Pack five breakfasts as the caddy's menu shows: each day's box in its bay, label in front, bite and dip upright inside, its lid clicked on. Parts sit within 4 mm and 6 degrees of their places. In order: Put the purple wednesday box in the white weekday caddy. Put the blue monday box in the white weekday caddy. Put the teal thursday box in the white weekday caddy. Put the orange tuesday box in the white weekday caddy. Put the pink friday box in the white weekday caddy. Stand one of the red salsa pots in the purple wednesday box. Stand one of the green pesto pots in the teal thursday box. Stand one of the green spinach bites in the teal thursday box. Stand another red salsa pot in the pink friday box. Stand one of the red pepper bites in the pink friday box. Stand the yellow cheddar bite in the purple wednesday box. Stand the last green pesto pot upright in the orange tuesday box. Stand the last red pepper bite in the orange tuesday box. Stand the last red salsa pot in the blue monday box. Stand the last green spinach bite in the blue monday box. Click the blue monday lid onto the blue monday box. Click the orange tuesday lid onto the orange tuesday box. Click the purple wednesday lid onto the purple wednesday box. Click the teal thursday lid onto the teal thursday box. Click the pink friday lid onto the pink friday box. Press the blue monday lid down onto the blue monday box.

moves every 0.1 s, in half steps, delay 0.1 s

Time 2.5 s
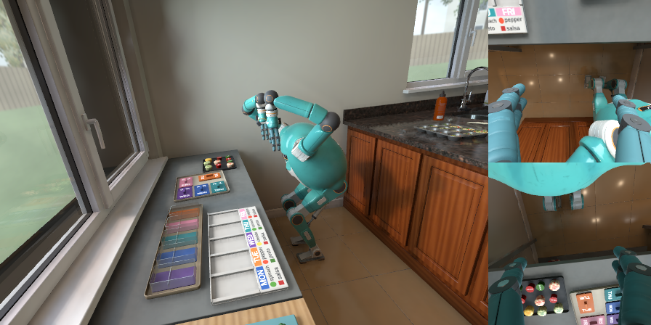C519 R523594629500600500507500400126t500425646i512574647m488574647e502557698 L532586545500600501493499600126t500575645i512426647m488426647e595559525

hold
R500496500e495504496 L500496500e496502492
R500484500e489506488 L502486501e486504480
R502472501e489500483 L502472501e480500472
R502460501499500502500e493490485 L503460499e479488476
R500450500e497480484 L502450501499500502500e485472488
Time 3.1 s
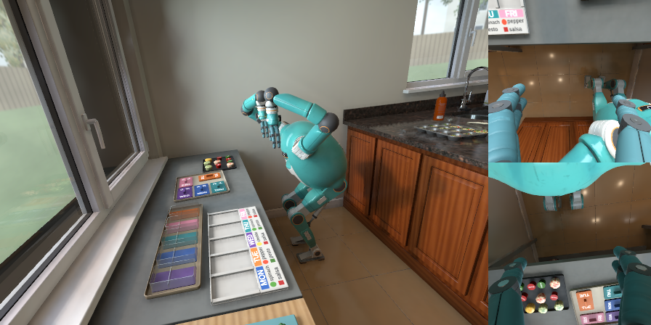C519 R524588629499600500507500400126t500425646i512574647m488574647e500557695 L532580545500600500493500600126t500575645i512426647m488426647e591558520

R500450500e498476487 L500450500e494462498
R500458500e499474489 L500456500e500458500
R500458500e501470492 L500458500e502458501
R500458500e502468494 L500458500502500501500e502458501
R500460500e502468494 L500460500e502460501
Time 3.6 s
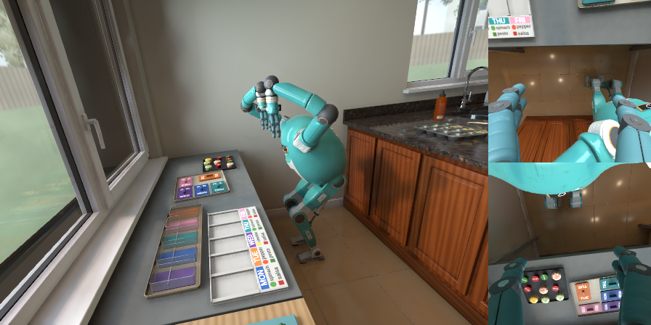C519 R524575629499600500507500400126t500425646i512574647m488574647e500549693 L532567545499600500493500600126t500575645i512426647m488426647e591547520

R500462500e504470495 L500462500e500460500
R500460500e504468495 L500460500e500460500
R500460500e504468495 L500460500e500460500
R500460500e504470495 L500462500e498460499
R498464499e503470497 L498464499e497462497
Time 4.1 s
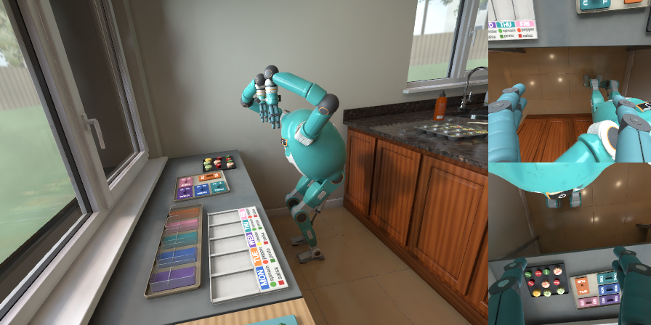C519 R524564629499600500507500400126t500425646i512574647m488574647e501541691 L532556546499600500493499600126t500575645i512426647m488426647e591536520

R498470499e504470501 L498470499e498464493
R498482499e501476504 L498482499501500498500e498472493
R498496499501500498500 L496496499e496488494
hold
hold
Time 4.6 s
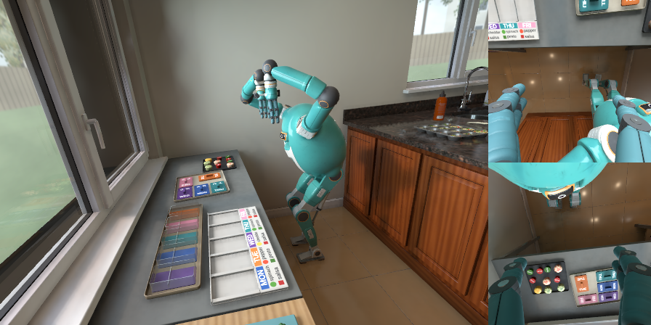C519 R523560629500600500507500400126t500425646i512574647m488574647e501536692 L531552545500600501493499600126t500575645i512426647m488426647e590531519

R500496500
hold
R500496500 L502496501
R502484501499500502500e506484502 L502486501e504488501
R504470501e509468503 L504470501499498502500e504474499
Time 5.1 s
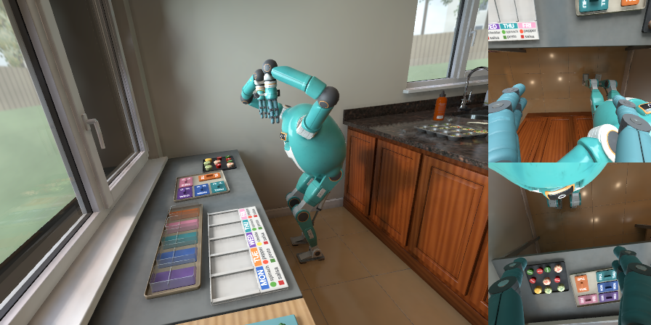C519 R523558629500600500507500400126t500425646i512574647m488574647e502535692 L532551545500600501493499600126t500575645i512426647m488426647e591530519

R504466501e509464503 L504466501e503466497
R500480500e506478502 L498480499500500500500e498476495
R496496499501500498500 L494498498501502498500e493492496
L496504499501500498500e494500498
R498500499
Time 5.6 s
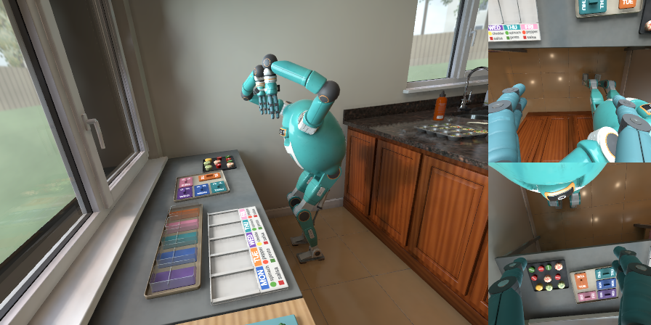C519 R523554629500600500507500400126t500425646i512574647m488574647e503530693 L531547545500600501493499600126t500575645i512426647m488426647e590525518

hold
hold
E501504
E507524
E517555
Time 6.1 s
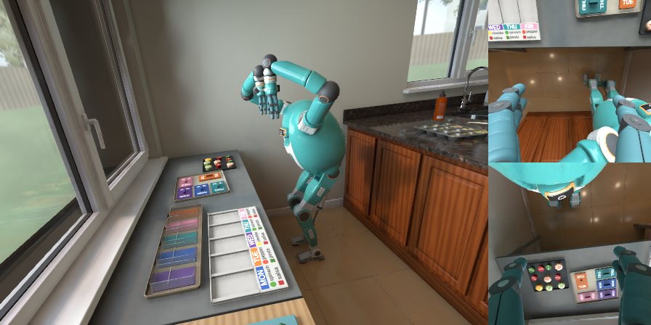C519 R523554629500600500507500400126t500425646i512574647m488574647e503530693 L531546545500600501492499600126t500575645i512426647m488426647e590525518

E526583
E529595
E526584
E517555
hold
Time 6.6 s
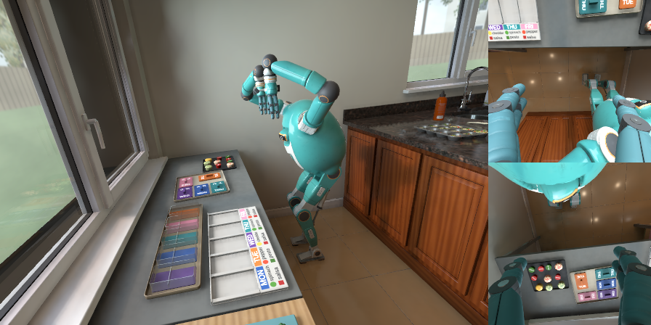C519 R523554629500600500507500400126t500425646i512574647m488574647e503530693 L532546545500600501492499600126t500575645i512426647m488426647e590525518

hold
hold
hold
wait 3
B501502501
B503504502
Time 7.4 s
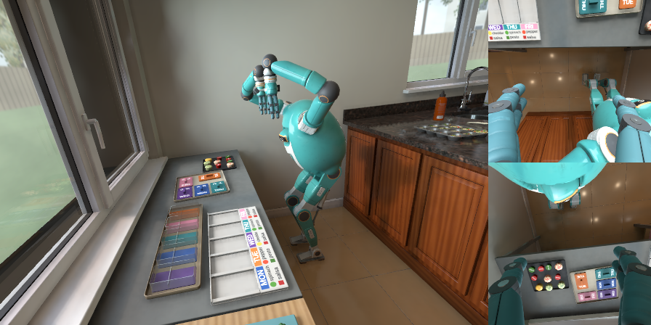C519 R523554629500600500507500400126t500425646i512574647m488574647e503530692 L532546545500600500492500600126t500575645i512426647m488426647e590525518

L499500497 B505508503
B508511504
B510514505
B512517506
B513520508
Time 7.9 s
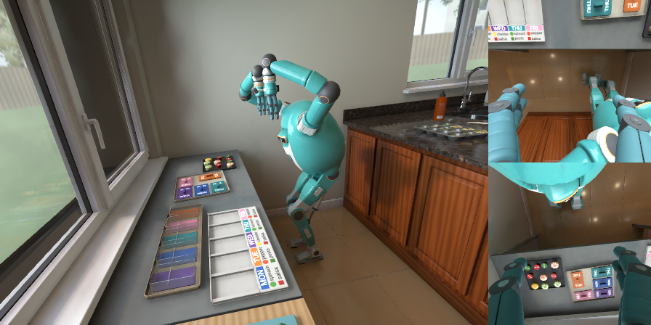C519 R520554621500600500508500400126t500425646i512574647m488574647e498530684 L529546537500600500491500600126t500575645i512426647m488426647e588525511

B515523509
B517526510
B519528510
B520530511
B521532512
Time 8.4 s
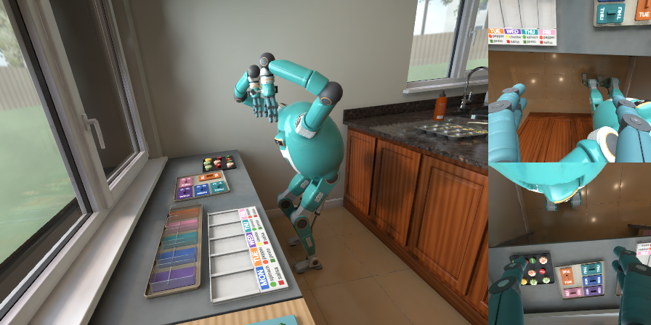C519 R512554603500600500512500401126t500425646i512574647m488574647e488530665 L525546519500600500487500599126t500575645i512426647m488426647e585525495

B522533513
B524535513
B525536514
B525538514
B525539515
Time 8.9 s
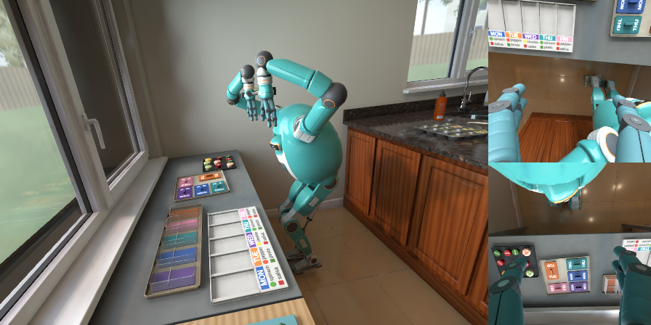C519 R503554578500600500517500402126t500425646i512574647m488574647e476530638 L520546495500600500482500598126t500575645i512426647m488426647e582525474

B526539515
B526539515
B526539515
B526539515
B525538514
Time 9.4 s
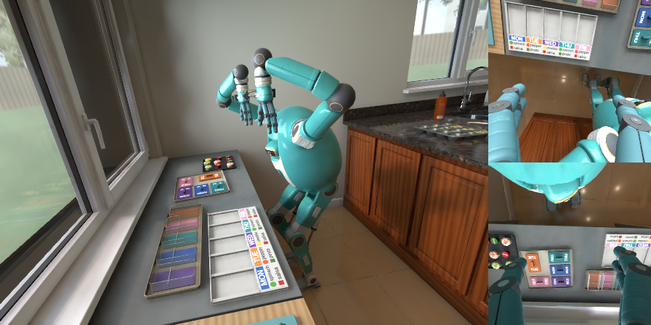C519 R495554549500600500523500403126t500425646i512574647m488574647e465530608 L517546468500600501476499597126t500575645i512426647m488426647e579525451

B525537514
B524536514
B523535513
B522534512
B521532512
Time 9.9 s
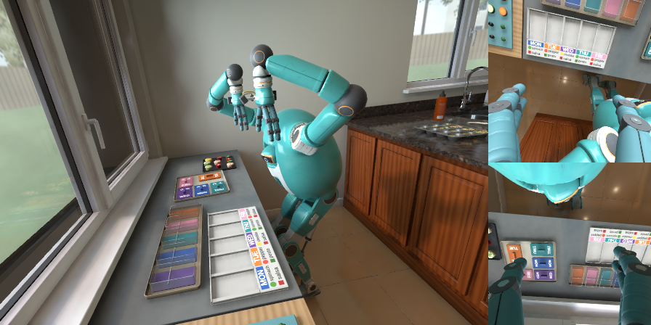C519 R489554523500600500528500404126t500425646i512574647m488574647e455530581 L515546443500600501471499596126t500575645i512426647m488426647e578525429

B520530512
B519527511
B517524509
B515522508
B513520507
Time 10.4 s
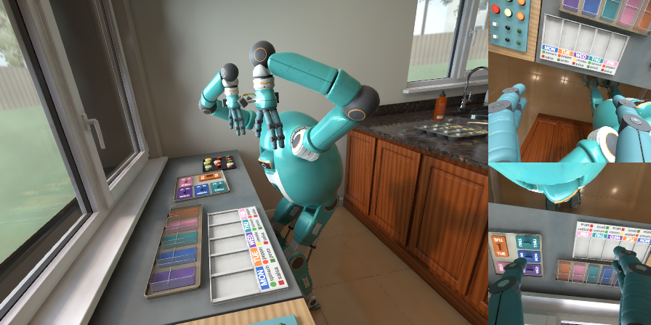C519 R485554504500600500532500405126t500425646i512574647m488574647e449530560 L514546425500600501467499595126t500575645i512426647m488426647e578525413

B511517506
B509514505
B507510504
B505507503
B503504502
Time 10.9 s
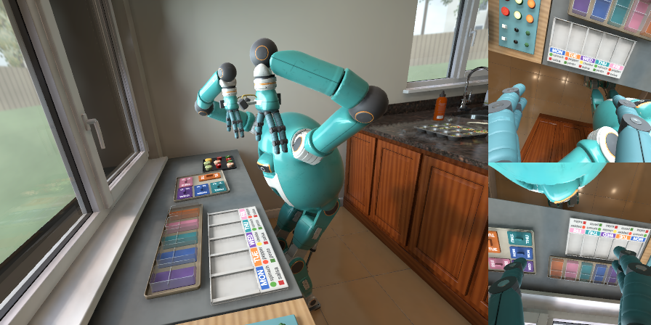C519 R483554494500600500533500406126t500425646i512574647m488574647e447530550 L514546416500600501466499594126t500575645i512426647m488426647e578525405

hold
hold
hold
hold
hold
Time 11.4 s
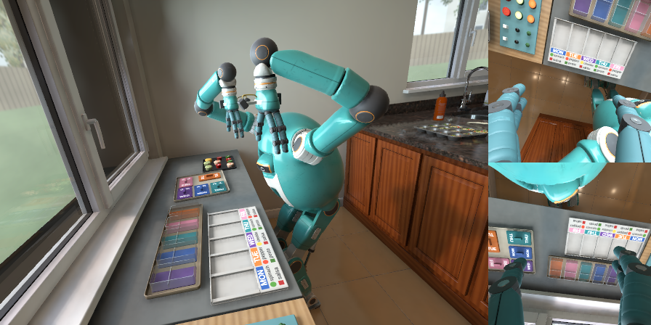C519 R484554494500600500534500406126t500425646i512574647m488574647e447530549 L514546415500600500466499594126t500575645i512426647m488426647e578525405

hold
Lt500503499i500497499m500497499
Lt500512493i500488494m500488494
Lt500521486i500479487m500479487
Lt500523482i500476484m500476484
Lt500517486i500481487m500481487
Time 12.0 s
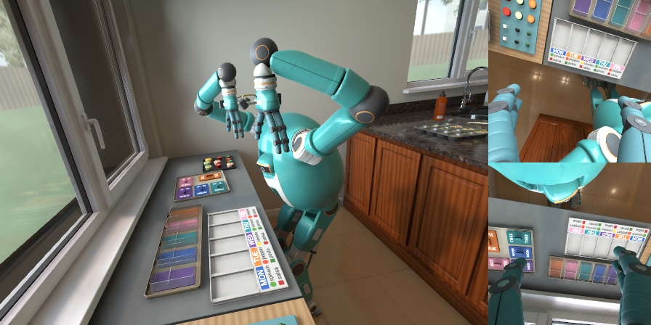C519 R483554494500600500534500406126t500425646i512574647m488574647e447530549 L514546415500600501466499594126t500590637i512412639m488412639e578525405

hold
hold
hold
hold
L499500499
L495504490503494503500
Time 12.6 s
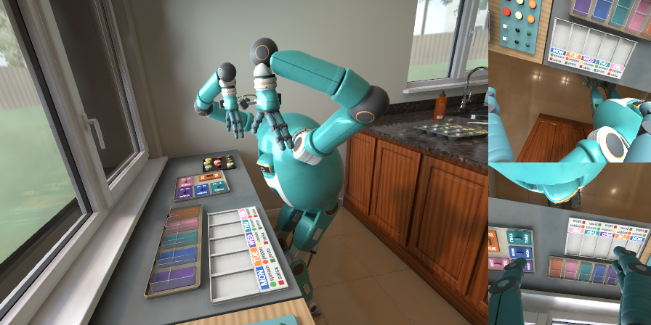C519 R483554494500600500534500406126t500425646i512574647m488574647e447530549 L514546415500600501466499594126t500602626i512397629m488397629e578525405

L488508478506488505500
L479512467509482508500
L470518456512474511500
L463528446514468511500e481548465
L454538438516464509500e471556461
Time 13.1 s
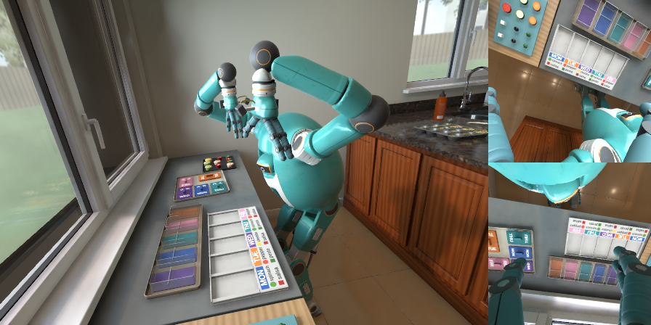C519 R484554494500600500534500406126t500425646i512574647m488574647e447530549 L507550406491599509448487584126t500602626i512397629m488397629e575533399

L446548432519460507500e462560461
L434560432520456505500e454566462
L425572437520454502500e445570465
L414582446520454497500e431570471
L405594455518454492500e422568478
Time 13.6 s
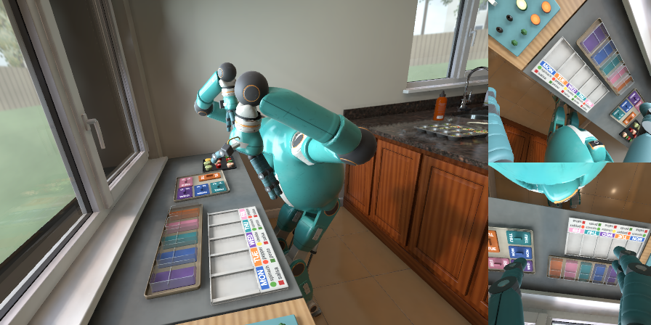C519 R484554494500600500534500406126t500425646i512574647m488574647e447530549 L488567388482596522420472553126t500602626i512397629m488397629e561551389

L399600467515454490500e412566485
L395604483511456486500e408556495
L394602499507460481500e401546506
L396596511499464480500
L399590523494466480500
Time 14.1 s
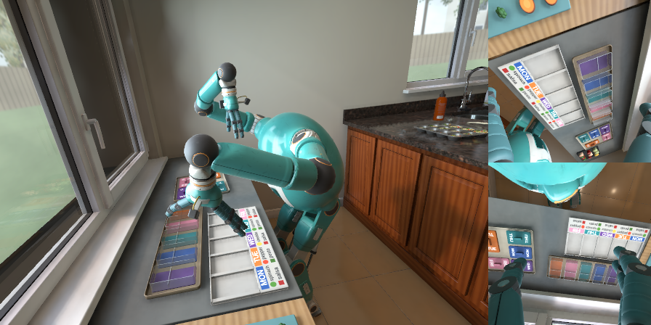C519 R483554494500600500534500406126t500425646i512574647m488574647e447530549 L460595385487596524403483515126t500602626i512397629m488397629e534567389

L405580531490470482500
L415568535487474485500e413514534
L425558536485478486500
L434546534483482489500
L444536533483484492500
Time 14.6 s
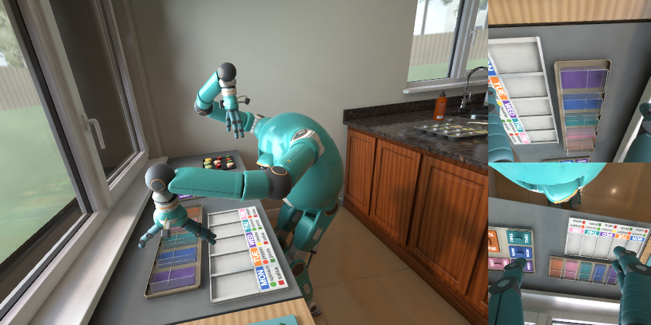C519 R483554494500600500534500406126t500425646i512574647m488574647e447530549 L437612393497599511400498492126t500602626i512397629m488397629e511572399

L455524527484488493500
L467518521487492496500
L478512515490494499500
L487506507
hold
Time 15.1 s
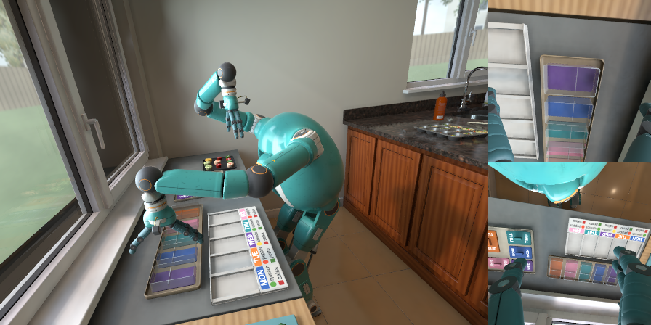C519 R483554494500600500534500406126t500425646i512574647m488574647e447530549 L429617398500600500401500484126t500602626i512397629m488397629e502573405

L500500500499500499500
hold
L500500500500500500500
R499502501 Lt500495504i500506503m500506503
R493506510e495492523 L500504500t500488510i500514508m500514508
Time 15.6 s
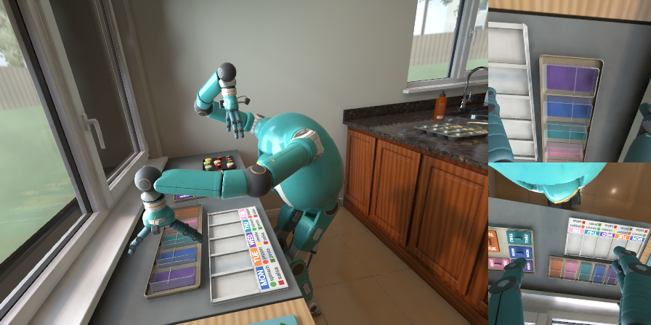C519 R483554494500600500534500406126t500425646i512574647m488574647e447530549 L429617398500600500401500484126t500602626i512398630m488398630e502572405

R484510523e491484544 L500508500t500488510
R469520545e487480575 L501510501t500487510i500511507m500511507
R454530564e486478605 L500510500t500496502i500501500m500501500
R440536581e491480629 L500510500t500488506i500508504m500508504
R435540590e494496632 L500510500t500496503i500504503m500504503
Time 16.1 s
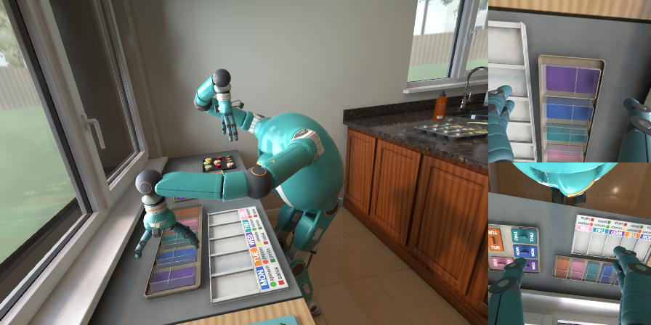C519 R473560508500600500534500406126t500425646i512574647m488574647e444525573 L429619398500600500401500484126t500587638i512412637m488412637e502574405

R433544594e492524622 L501512501t500499502i500503503m500503503
R432544592e493542612 L500512500t500501501i500502502m500502502
R432542592e502546609 L500510500t500493504i500506503m500506503
R433542594e514542607 L500508500t500478508i500517507m500517507
R439544596e526540604 L501512499t500500499i500501501m500501501
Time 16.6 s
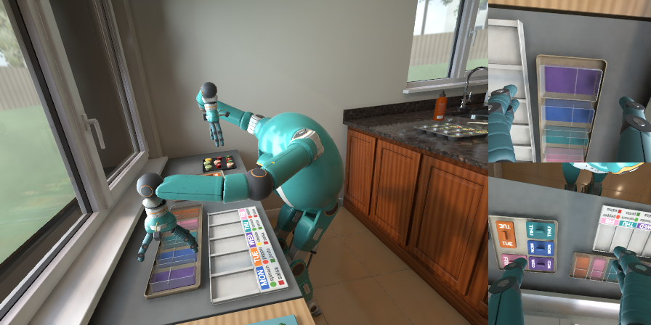C519 R455572534500600499534499406126t500425646i512574647m488574647e444535605 L429622398500600500401500484126t500577644i512421643m488421643e503575405

R446544598e538536605 L500510500
R455544603e554528603 L500508500t500512495
R465544607 L500508500
R478542611 L500504500
R489544613
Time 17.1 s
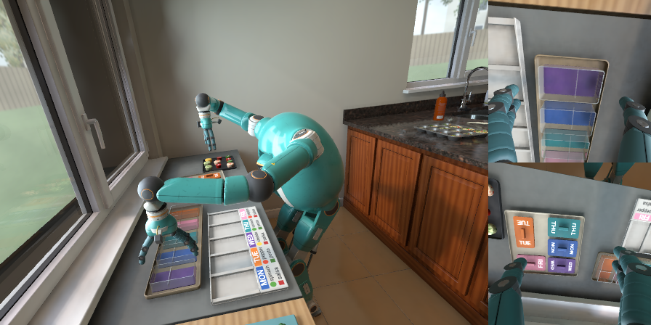C519 R444585563500600499534499406126t500425646i512574647m488574647e461543635 L429625398500600500401500484126t500583641i512418642m488418642e503576405

R500542613
R510542611
R517540613
R522540614
R520538613
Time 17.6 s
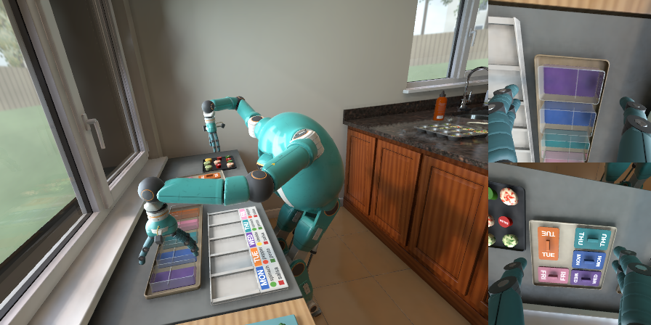C519 R447596595500600499534499406126t500425646i512574647m488574647e495540652 L429625398500600500401500484126t500584641i512418642m488418642e503576405

R520538610e608500517
R520534598e588508509
R515528580e567504502
R510520556
R507510534
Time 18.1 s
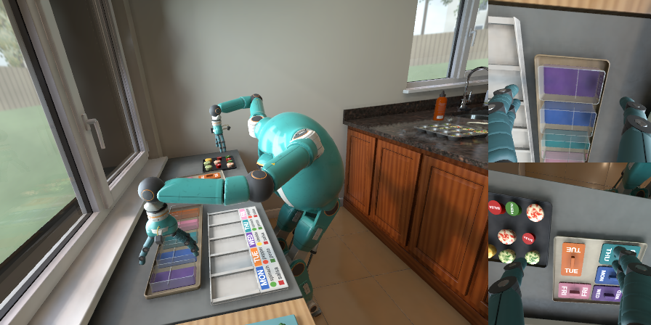C519 R451605619500600499534499406126t500425646i512574647m488574647e518540654 L429624398500600500401500484126t500584641i512418642m488418642e503576405

R502506516
hold
hold
hold
L500512500
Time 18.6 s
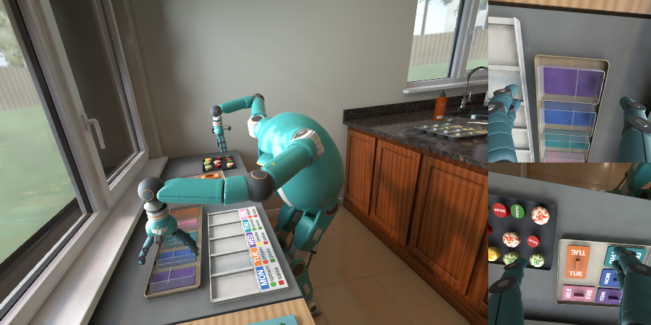C519 R452606621500600500534500406126t500425646i512574647m488574647e519540654 L429625398500600500401500484126t500584641i512418642m488418642e503576405

L499526501501502501500
R500500500 L499542501501504501500
L497552500500504500500
L497548500
L499538501500502500500
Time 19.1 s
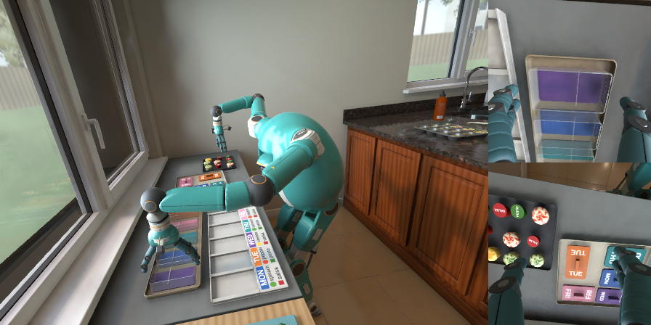C519 R452606621500600500534500406126t500425646i512574647m488574647e519540654 L428635398500600500401500487126t500584641i512418642m488418642e503581406

L500528500
L501524499
L501514499
hold
hold
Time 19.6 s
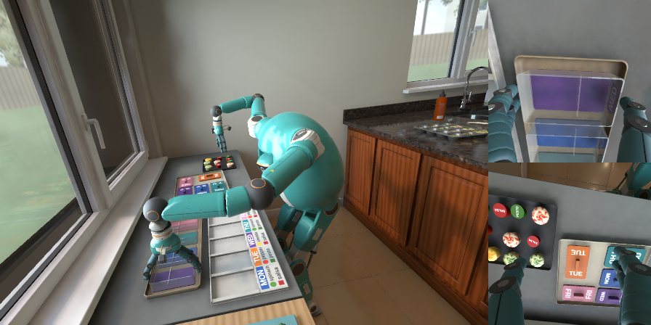C519 R452606621500600500534500406126t500425646i512574647m488574647e519540654 L428640398500600500401500487126t500584641i512418642m488418642e503584406

Lt500494504i500505503m500505503
Lt500487505i500512505m500512505
Lt500487504i500512504m500512504
Lt500490502i500511502m500511502
Lt500502500i500499500m500499500
Lt500497502i500500501m500500501
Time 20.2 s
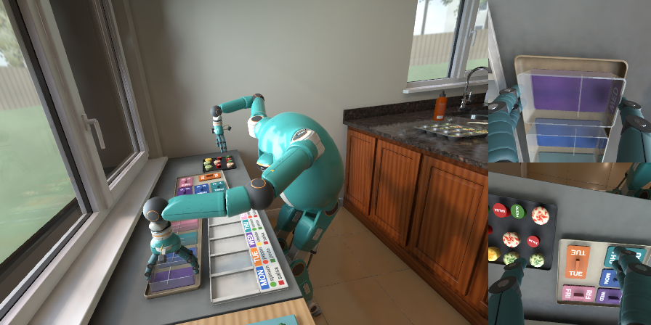C519 R452606621500600500534500406126t500425646i512574647m488574647e519540654 L428640398500600500401500487126t500577643i512426645m488426645e503584406

Lt500493504i500502502m500502502
Li500505502
Lt500490504i500509504m500509504
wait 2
L500490500
L499474501
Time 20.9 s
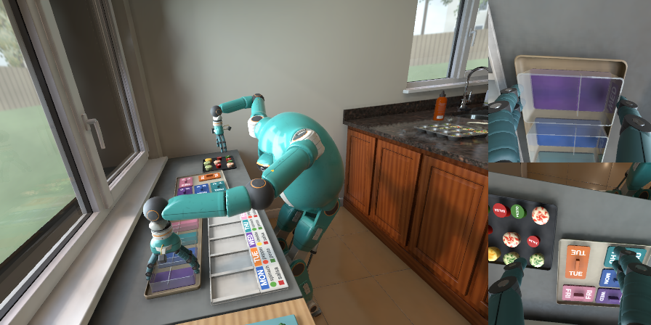C519 R452606621500600500534500406126t500425646i512574647m488574647e519540654 L428640398500600500401500487126t500576645i512424646m488425646e503583406

L499448501
L501430501500504500500
L510436507500524500500
L519454518500544500500
L525472521500554500500
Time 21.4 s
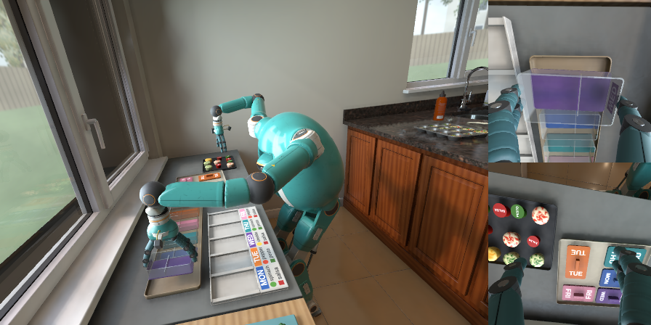C519 R452606621500600500534500406126t500425646i512574647m488574647e519540654 L430626399500600500400500499126t500576645i512424646m488425646e505577404

L528484523500560500500
L529492525500562500500
L528496523500562500500
L528498523501562499500
L526498525503562500500
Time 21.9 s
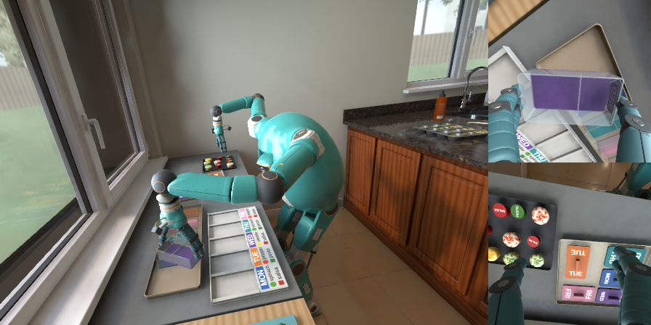C519 R452606621500600500534500406126t500425646i512574647m488574647e519540654 L438623406500600499416501554126t500576645i512424646m488425646e512576399

L528500523501560501500
L529502525500560500500
L529500525500562500500
L528502526500562500500
L528502523500562500500
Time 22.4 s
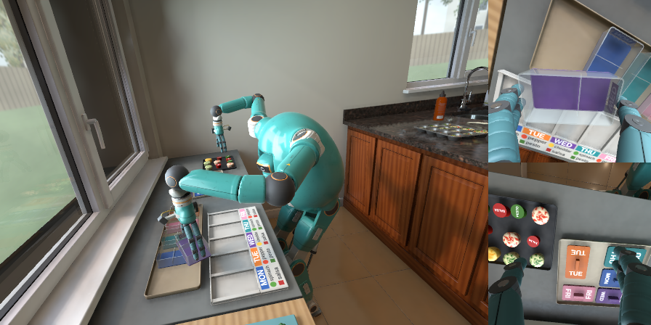C519 R452606621500600500534500406126t500425646i512574647m488574647e519540654 L446623413500600499460501592126t500576645i512424646m488425646e518575395

L528502523500562500500
L528500523500560500500
L528502526501560499500
L529502525501562499500
L528502523501562501500
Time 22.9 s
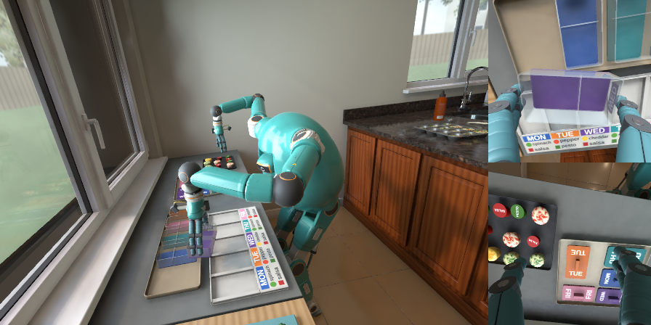C519 R452606621500600500534500406126t500425646i512574647m488574647e519540654 L454624420500600499518501598126t500576645i512424646m488425646e523575393

L528500523501562501500
L528500523500562500500
L528502526500560500500t500490504i500507503m500507503
L528502526500560500500
L528502523500562500500
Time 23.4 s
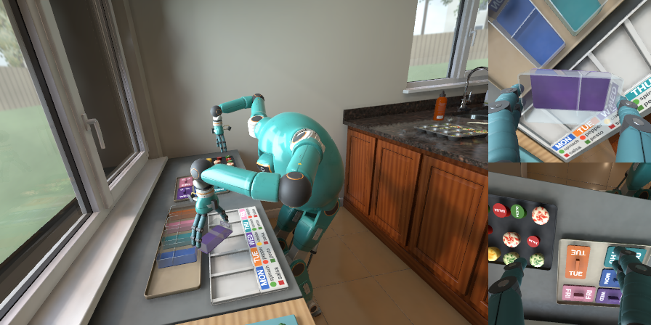C519 R452606621500600500534500406126t500425646i512574647m488574647e519540654 L462625426500600500569500572126t500576645i512424646m488424646e527574391

L528504523500562500500
L529506525500560500500
L528508523500558500500
L519510518500542500500e508496497
L510512510501524499500
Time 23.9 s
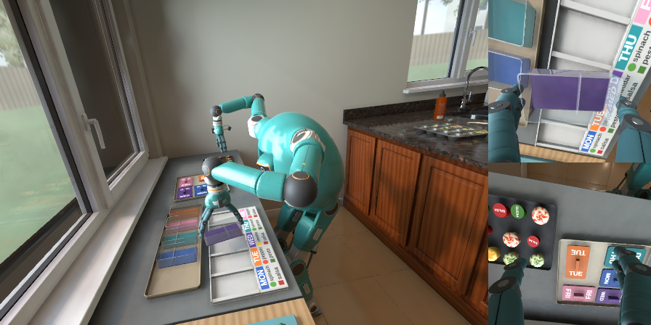C519 R452606621500600500534500406126t500425646i512574647m488574647e519540654 L469627433499600500597501524126t500576645i512424646m488424646e531574390

L504508504501512499500
L503506503
L501502501500502500500
L500500500
hold
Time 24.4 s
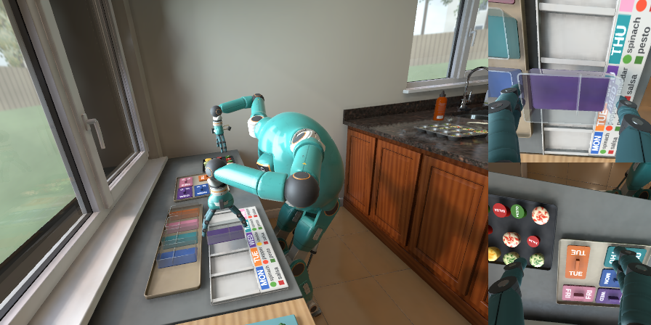C519 R452606621500600500534500406126t500425646i512574647m488574647e519540654 L471629434500600500599500515126t500576645i512424646m488424646e531574390

hold
hold
L501508501499500501500
L503520503
L506536505497502500500
L506544505
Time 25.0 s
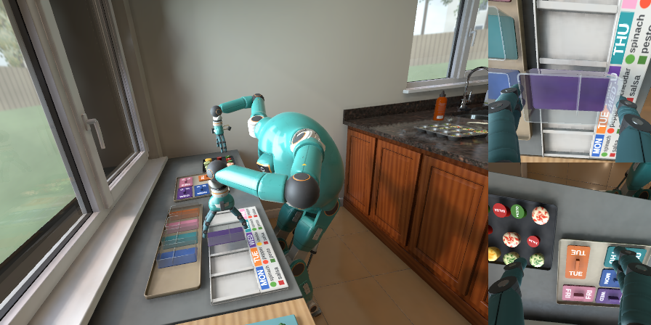C519 R452606621500600500534500406126t500425646i512574647m488574647e519540654 L471633434500600499599500515126t500576645i512424646m488424646e531576390

L503538503497502500500
L501528501
L501522501
L500518500
L500510500
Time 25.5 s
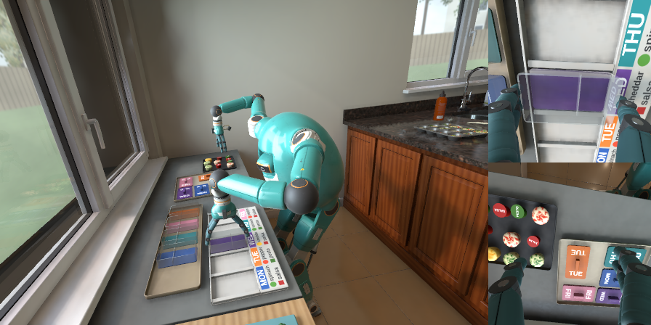C519 R452606621500600500534500406126t500425646i512574647m488574647e519540654 L472641435500600498599501514126t500576645i512424646m488424646e531580391

hold
hold
L500500500499500499500t500492503i500506502m500506502
Lt500498501i500502501m500502501
Lt500501500i500499500m500499500
Lt500502499i500498499m500498499
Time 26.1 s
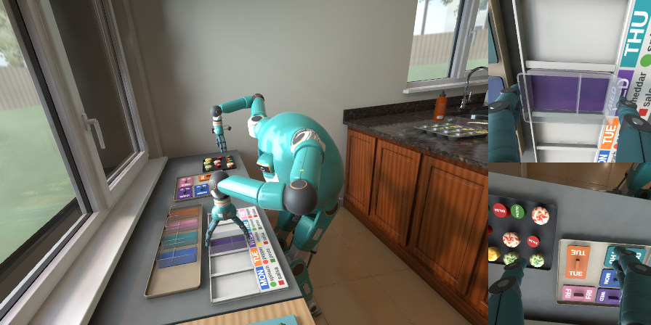C519 R452606621500600500534500406126t500425646i512574647m488574647e519540654 L472641435500600497599500514126t500577645i512423645m488423646e530580391

Lt500503498i500497498m500497498
Lt500504497i500496497m500496497
Lt500505497i500495497m500495497
Li500497498m500497498
Lt500502499
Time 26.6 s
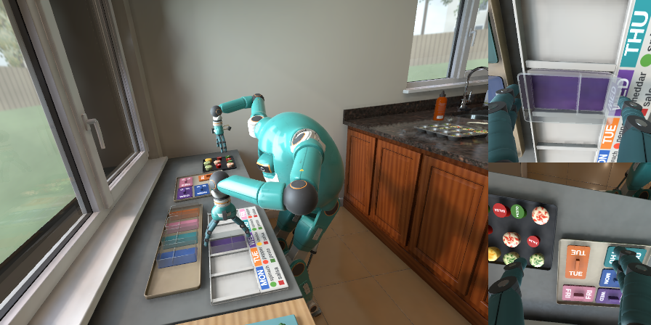C519 R452606621500600500534500406126t500425646i512574647m488574647e519540654 L472641435500600497599500514126t500582641i512418642m488418643e530580391

hold
hold
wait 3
L500488500501500501500
L500472500
L500448500503500500500
